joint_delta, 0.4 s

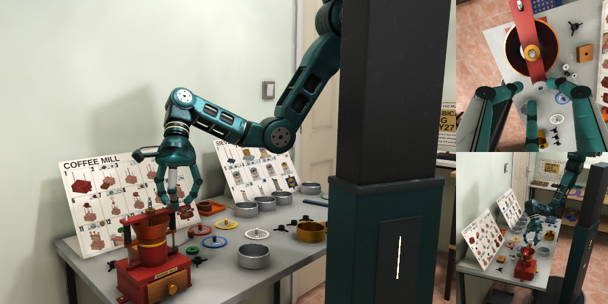R joints -82 24 93 40 -102 117, 67 448 211, 1 1 -100, 94 -35 0, 41, tips 0 -26 152, 32 19 155, -21 12 151. Torso joints 795. Base. Camera -766 577 481, 94 -29 -18, -30 -95 -2

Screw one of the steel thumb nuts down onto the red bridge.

R525573363501529449494t500500500i489494498m498501501 B500500500
